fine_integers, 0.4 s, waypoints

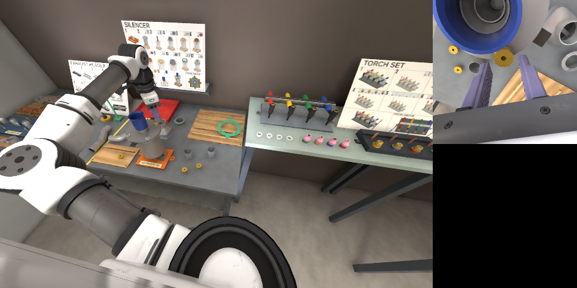R 678 356 226, -1 1 -100, 73 68 0, 35. Base. Head 11 49. Camera 247 16 610, 65 13 -75, 20 -98 0
67813,35598,22560,-12470,-28759,-50,3519,0,0,0,1994,8477

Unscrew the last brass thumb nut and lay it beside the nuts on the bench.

67314,36048,21284,-20828,-23397,-30,19,-7,-2,-2,1980,8477
